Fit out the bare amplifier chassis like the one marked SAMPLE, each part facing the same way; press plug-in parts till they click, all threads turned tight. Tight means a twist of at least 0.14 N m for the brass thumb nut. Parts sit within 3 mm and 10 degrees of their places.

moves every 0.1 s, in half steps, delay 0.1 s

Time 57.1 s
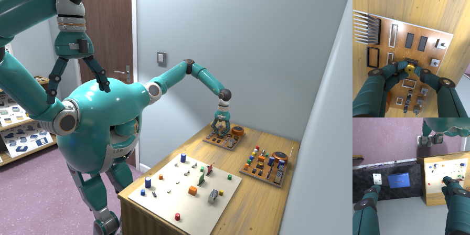C523 R437537386500600500561500579126t500425646i512574647m488574647e373515397 L572639533501600498412502548011t500514644i512485645m488488645e522553582

L500498496500518500500
L500498496
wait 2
Lt500491496i500507497m500505498
Lt500499500i500501500m500501500
Lt500501500i500499500m500499500
Lt500502500i500497500m500497500
Lt500503500i500496500m500496500
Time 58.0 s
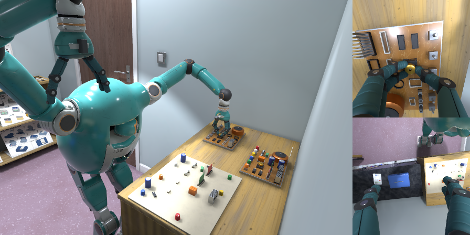C523 R437537386500600500561500579126t500425646i512574647m488574647e373515397 L572639533501600497426503567014t500516645i512484646m488487646e522553582

Lt500506500i500493500m500492500
Lt500508501m500490501
Li500496501m500493501
Lt500503501
Lt500501500
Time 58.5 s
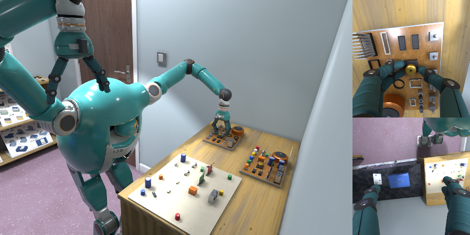C523 R437537386500600500561500579126t500425646i512574647m488574647e373515397 L572639532501600497426503567030t500524645i512477646m488477646e522553582

L500500500500476500500i500499500
L498500500502432498500
L498500498502400498500
L500500498500388500500
L500500498500388500500
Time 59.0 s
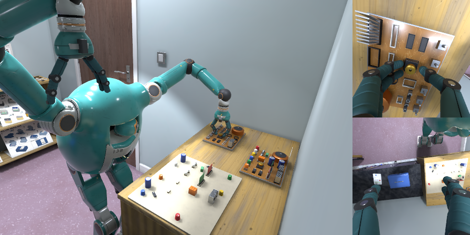C523 R437537386500600500561500579126t500425646i512574647m488574647e373515397 L572639532503600499404503529032t500525645i512476646m488476647e522553582

L500500498500388500500
L500500498500388500500
L502500498500388500500
L502500496500388500500
L502500498500388500500
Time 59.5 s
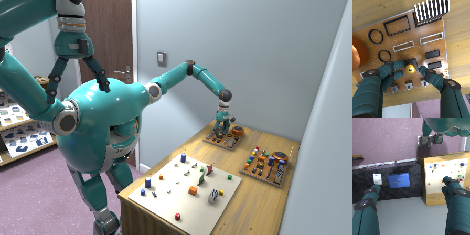C523 R437537386500600500561500579126t500425646i512574647m488574647e373515397 L572638532502600503427504431032t500525645i512476646m488476647e523554581

L502500500500388500500
L502500500500388500500
L502500500500388500500
L502500500500388500500
L502500500500388500500
